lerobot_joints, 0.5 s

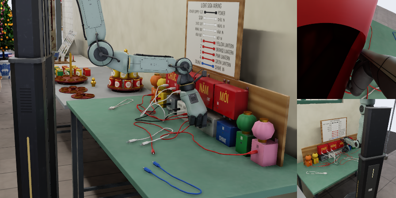R joints -9 4 83 -11 -74 86, 551 65 37, 7 45 -89, 33 -85 -41, 0, tips 22 44 129, 25 66 131, 8 54 76, -13 52 67. Torso joints 834. Base. Camera 314 -1598 546, 1 97 -23, 100 -1 2
{"j1.pos": -8.8, "j2.pos": 3.6, "j3.pos": 83.0, "j4.pos": -11.3, "j5.pos": -73.5, "j6.pos": 86.1, "grip.pos": 0, "thumb_x.pos": 21.8, "thumb_y.pos": 43.7, "thumb_z.pos": 128.6, "index_x.pos": 24.6, "index_y.pos": 66.0, "index_z.pos": 131.2, "middle_x.pos": 8.5, "middle_y.pos": 54.3, "middle_z.pos": 75.7, "ring_x.pos": -13.5, "ring_y.pos": 51.6, "ring_z.pos": 67.5, "t1.pos": 834.0, "forward.pos": 0.0, "left.pos": 0.0, "turn_left.pos": 0.0}

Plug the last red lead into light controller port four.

{"j1.pos": -8.9, "j2.pos": 4.4, "j3.pos": 82.2, "j4.pos": -11.4, "j5.pos": -73.6, "j6.pos": 86.2, "grip.pos": 0, "thumb_x.pos": 25.8, "thumb_y.pos": 64.7, "thumb_z.pos": 116.6, "index_x.pos": 29.6, "index_y.pos": 46.0, "index_z.pos": 116.7, "middle_x.pos": 8.5, "middle_y.pos": 54.3, "middle_z.pos": 75.9, "ring_x.pos": -13.5, "ring_y.pos": 51.5, "ring_z.pos": 67.7, "t1.pos": 834.0, "forward.pos": -0.1, "left.pos": 0.0, "turn_left.pos": 0.0}
